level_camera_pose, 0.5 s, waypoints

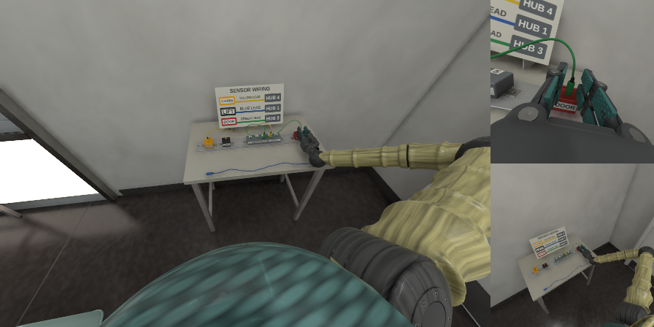R 336 594 799, -12 0 99, 99 1 12, 27. Base. Camera 669, 0 74 67, 100 0 0
R584648450488500599599501512027 B500500500

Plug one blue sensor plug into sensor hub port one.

R586645443497519598599485506054
